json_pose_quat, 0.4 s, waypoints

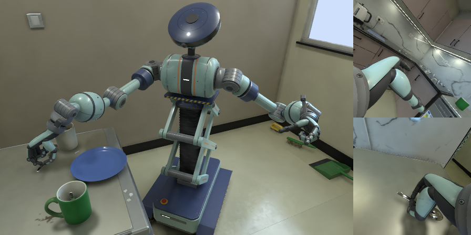R 819 -288 20, 28 20 -94, 49 -87 -4, 0, tips 18 35 107, 19 53 108, 6 44 65, -10 43 57. L 409 532 98, 70 -68 -23, -71 -68 -16, 72, tips 15 12 123, 15 -105 124, 6 -43 74, -10 -40 66. Camera 1265 417 586, -81 -33 -48, -38 93 0
{"right": {"position": [0.819, -0.288, 0.020], "rotation": [0.064, -0.953, -0.246, -0.164], "gripper": 0.000, "thumb": [0.018, 0.035, 0.107], "index": [0.019, 0.053, 0.108], "middle": [0.006, 0.044, 0.065], "ring": [-0.010, 0.043, 0.057]}, "left": {"position": [0.409, 0.532, 0.098], "rotation": [0.185, 0.699, -0.353, 0.594], "gripper": 0.072, "thumb": [0.015, 0.012, 0.123], "index": [0.015, -0.105, 0.124], "middle": [0.006, -0.043, 0.074], "ring": [-0.010, -0.040, 0.066]}}

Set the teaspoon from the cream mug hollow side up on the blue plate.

{"right": {"position": [0.816, -0.284, 0.036], "rotation": [0.063, -0.953, -0.246, -0.166], "thumb": [0.018, 0.040, 0.104], "index": [0.020, 0.049, 0.105], "ring": [-0.010, 0.042, 0.058]}, "left": {"gripper": 0.071, "index": [0.015, -0.106, 0.124], "middle": [0.006, -0.044, 0.074]}}
